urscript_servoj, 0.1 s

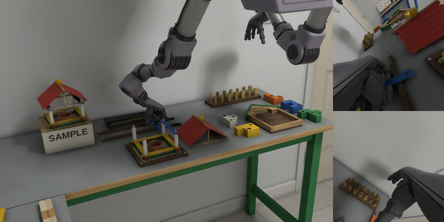R joints 14 -3 116 -3 -94 -1, 511 -259 317, 0 0 -100, 100 0 0, 96, tips 15 -12 123, 26 105 124, 5 106 125, -16 106 122, -40 102 103. L joints 27 9 44 45 -74 -100, 482 262 9, 0 4 -100, -13 99 4, 4, tips 16 -31 108, 22 -58 110, 5 -43 70, -11 -40 62, -27 -37 56. Torso joints 638. Base. Camera -826 727 628, 86 -34 -37, -39 -92 -5
servoj([0.2491, -0.0500, 2.0333, -0.0461, -1.6361, -0.0223]) # right
rq_move(0) # right
set_thumb([0.015, -0.012, 0.123]) # right
set_index([0.026, 0.105, 0.124]) # right
set_middle([0.005, 0.106, 0.125]) # right
set_ring([-0.016, 0.106, 0.122]) # right
set_little([-0.040, 0.102, 0.103]) # right
servoj([0.4638, 0.1525, 0.7760, 0.7817, -1.2927, -1.7523]) # left
rq_move(243) # left
set_thumb([0.016, -0.031, 0.108]) # left
set_index([0.022, -0.058, 0.110]) # left
set_middle([0.005, -0.043, 0.070]) # left
set_ring([-0.011, -0.040, 0.062]) # left
set_little([-0.027, -0.037, 0.056]) # left
set_torso([0.638])
set_base([0.000, 0.000, 0.0000])

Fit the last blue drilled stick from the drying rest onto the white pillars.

servoj([0.4644, 0.1521, 0.7730, 0.7819, -1.2911, -1.7540]) # left
rq_move(255) # left
set_thumb([0.016, -0.035, 0.107]) # left
set_index([0.022, -0.054, 0.108]) # left
set_middle([0.005, -0.043, 0.068]) # left
set_ring([-0.011, -0.040, 0.060]) # left
set_little([-0.027, -0.038, 0.055]) # left
